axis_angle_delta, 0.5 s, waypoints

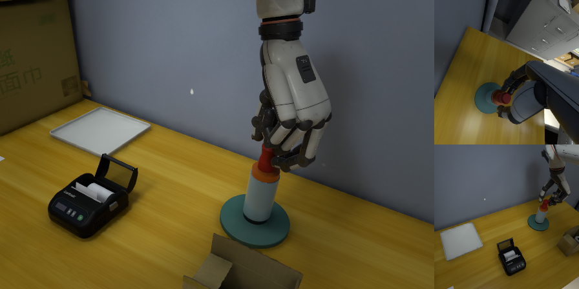R 702 2 946, -2 32 -95, 0 -95 -32, 41, tips 21 36 176, 33 98 178, 9 98 178, -14 56 93, -30 56 84. Camera 260 -281 1262, 61 58 -54, 73 -68 10

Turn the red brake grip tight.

position: -0.2 0.0 0.0; rotation: 0.00 -0.02 1.00 57.8; gripper: 4.1; thumb: 0.0 0.0 0.0; index: 0.1 0.1 0.0; middle: 0.0 -0.1 0.0; ring: 0.0 0.0 0.0; little: 0.0 0.0 0.0
